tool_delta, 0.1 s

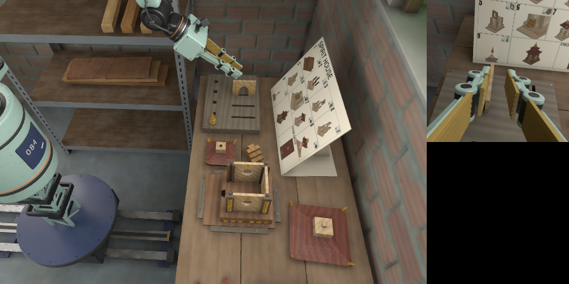R 65 766 890, 76 65 -5, -7 -1 -100, 26. Camera 941, -2 81 59, 100 2 0

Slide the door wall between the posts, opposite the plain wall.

R493490514501500500500
